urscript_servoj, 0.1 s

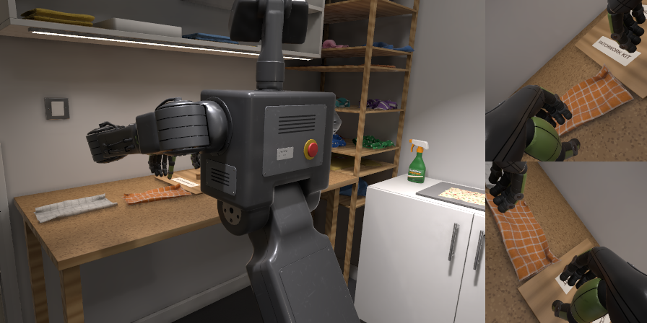R joints 49 29 -28 84 47 -80 -2, 606 -216 114, 0 0 -100, 90 43 0, 31, tips 15 24 124, 21 70 126, 4 70 125, -12 70 122, -28 72 110. L joints 76 10 -80 82 41 -81 68, 572 -36 115, 0 1 -100, -100 6 0, 31, tips 15 -24 124, 21 -70 125, 4 -70 125, -13 -70 122, -28 -72 110. Torso joints 463. Base. Camera -555 579 453, 73 -64 -22, -65 -76 3
servoj([0.8579, 0.5131, -0.4920, 1.4707, 0.8156, -1.3933, -0.0323]) # right
rq_move(174) # right
set_thumb([0.015, 0.024, 0.124]) # right
set_index([0.021, 0.070, 0.126]) # right
set_middle([0.004, 0.070, 0.125]) # right
set_ring([-0.012, 0.070, 0.122]) # right
set_little([-0.028, 0.072, 0.110]) # right
servoj([1.3295, 0.1716, -1.3941, 1.4311, 0.7127, -1.4132, 1.1850]) # left
rq_move(174) # left
set_thumb([0.015, -0.024, 0.124]) # left
set_index([0.021, -0.070, 0.125]) # left
set_middle([0.004, -0.070, 0.125]) # left
set_ring([-0.013, -0.070, 0.122]) # left
set_little([-0.028, -0.072, 0.110]) # left
set_torso([0.463])
set_base([0.000, 0.000, 0.0000])

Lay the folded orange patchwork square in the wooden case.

servoj([0.8421, 0.4516, -0.5313, 1.4918, 0.6852, -1.3902, 0.1290]) # right
servoj([1.3044, 0.2633, -1.3799, 1.4134, 0.7486, -1.2691, 1.0177]) # left
rq_move(173) # left
set_little([-0.028, -0.073, 0.110]) # left
set_base([0.000, 0.000, -0.0001])
